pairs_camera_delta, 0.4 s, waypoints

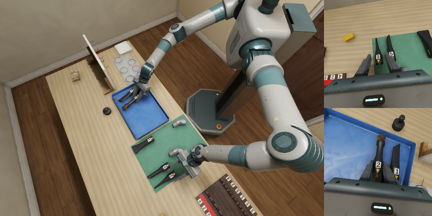R -194 -71 1110, -40 67 62, -70 -66 27, 36. L 64 372 835, -51 64 57, -55 -75 36, 51. Camera 995, -1 -43 -90

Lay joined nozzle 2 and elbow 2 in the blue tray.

R: position x=+0 y=+0 z=-1 grip=+11 | L: position x=-7 y=+24 z=+39 rotation rx=+0.0 ry=-0.2 rz=-0.5
